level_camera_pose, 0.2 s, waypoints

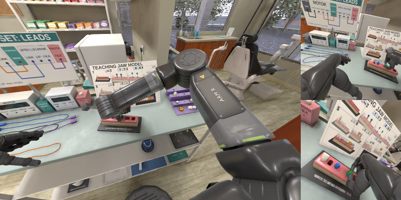R -153 444 357, 1 100 3, 5 -3 100, 2, tips 17 34 106, 18 57 107, 7 45 63, -10 43 56, -22 42 51. L -369 341 146, 58 71 41, 58 0 -81, 96, tips 15 12 123, 21 -106 124, 4 -106 125, -13 -107 122, -28 -104 102. Base. Head -21 39. Camera 513, 1 66 75, 100 -2 0
R462611339501600503505497600002t500500500i500500500m500500500r500500500l500500500 L408585286558571541558500419096t500500500i500500500m500500500r500500500l500500500 B500500500 E500500

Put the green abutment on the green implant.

R462612339501600503505497600000t500504498i501493496
